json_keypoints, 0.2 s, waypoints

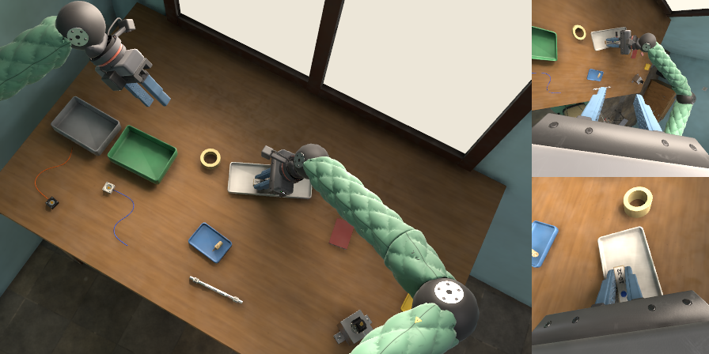R 790 -102 26, -15 57 -81, 97 25 0, 17. L 739 124 421, -9 -64 -76, -7 -76 65, 50. Camera 242 -249 1471, 36 9 -93, 33 -94 4
{"right": {"points": [807.8, -170.4, 123.4, 772.4, -106.6, 26.3, 808.2, -97.6, 26.2]}, "left": {"points": [750.0, 201.1, 512.5, 736.2, 97.9, 443.5, 741.2, 150.7, 398.5]}}

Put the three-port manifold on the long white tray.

{"right": {"points": [807.5, -170.8, 117.9, 780.4, -105.1, 20.8, 799.8, -100.2, 20.7]}, "left": {"points": [749.9, 201.3, 512.5, 736.1, 98.0, 443.6, 741.1, 150.8, 398.6]}}
